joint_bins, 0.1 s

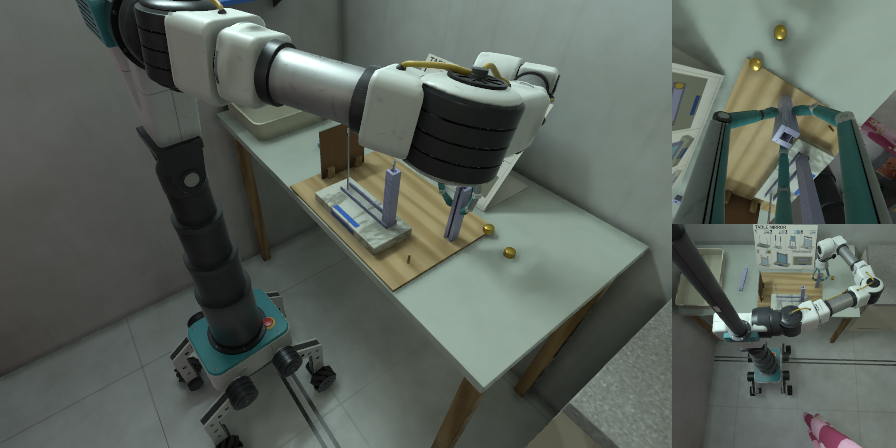R joints 81 73 -95 93 -94 77 24, 478 -409 959, 0 0 -100, -100 5 0, 24, tips 0 -16 200, 18 10 200, -17 9 200. Torso joints 470. Base. Camera -144 -768 1530, 43 58 -69, 79 -61 -2

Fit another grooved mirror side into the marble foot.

128 128 128 128 128 128 128 29 128 126 127 126 127 127 130 127 127 128 128 128 128
